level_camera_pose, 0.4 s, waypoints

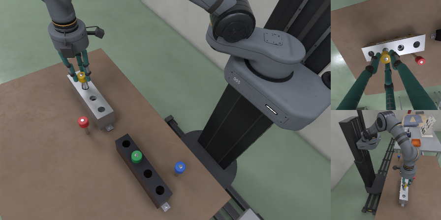R -233 579 530, 1 100 0, 93 -1 -36, 33. Base. Camera 726, 10 82 57, 99 -12 0
R442645382501600500593499464033 B500500500

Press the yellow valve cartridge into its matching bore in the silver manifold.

R442652382501600500593499464025
